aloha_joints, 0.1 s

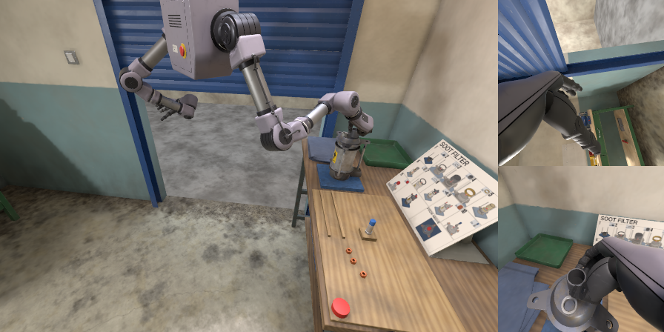R joints 3 27 107 14 -64 66, 543 -402 1121, 36 39 -85, 70 -71 -4, 30, tips 15 21 124, 22 67 125, 5 65 125, -12 43 56, -28 40 51. L joints -57 12 115 -43 -111 73, -87 464 1054, -83 26 -49, -21 -96 -16, 96, tips 15 12 123, 26 -105 124, 5 -106 125, -16 -106 122, -40 -102 103. Torso joints 682. Base. Camera -399 -910 1543, 48 69 -54, 83 -56 1
[-1.003, 0.218, 2.004, -0.753, -1.939, 1.275, 1.00, 0.015, 0.012, 0.123, 0.026, -0.105, 0.124, 0.005, -0.106, 0.125, -0.016, -0.106, 0.122, -0.040, -0.102, 0.103, 0.055, 0.466, 1.861, 0.253, -1.122, 1.149, 0.31, 0.015, 0.021, 0.124, 0.022, 0.067, 0.125, 0.005, 0.065, 0.125, -0.012, 0.043, 0.056, -0.028, 0.040, 0.051, 0.682, 0.000, 0.000, 0.000]

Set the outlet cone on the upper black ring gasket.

[-1.001, 0.216, 2.003, -0.755, -1.938, 1.274, 1.00, 0.015, 0.012, 0.123, 0.026, -0.105, 0.124, 0.005, -0.106, 0.125, -0.016, -0.106, 0.122, -0.040, -0.102, 0.103, 0.052, 0.466, 1.851, 0.260, -1.108, 1.138, 0.16, 0.020, 0.056, 0.112, 0.021, 0.049, 0.119, 0.005, 0.049, 0.118, -0.012, 0.042, 0.056, -0.027, 0.040, 0.051, 0.683, 0.000, 0.000, 0.000]
